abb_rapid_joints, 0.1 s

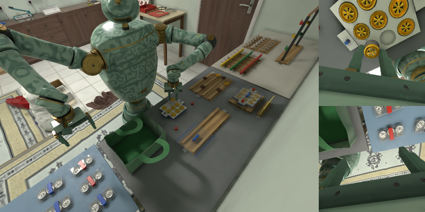R joints 22 132 -30 127 138 -67 30, 310 -456 215, 0 0 -100, 0 -100 0, 110. L joints 95 32 -111 131 98 -89 83, 322 108 45, 0 0 -100, -71 -71 1, 33. Torso joints 291. Base. Camera 811 -423 741, -53 44 -73, 68 73 -6
T_ROB_R: MoveAbsJ [21.6,132.4,-30.5,127.1,138.0,-67.0,30.2], vmax, fine, tool0;
T_ROB_R: g_MoveTo 110.0;
T_ROB_L: MoveAbsJ [95.2,32.0,-111.4,131.4,97.6,-88.9,83.5], vmax, fine, tool0;
T_ROB_L: g_MoveTo 32.7;
Set_torso [291.4];
Set_base [0.0,0.0,0.0];

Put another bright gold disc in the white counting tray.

T_ROB_L: MoveAbsJ [93.5,31.6,-112.0,130.1,95.6,-88.3,83.0], vmax, fine, tool0;
T_ROB_L: g_MoveTo 28.8;
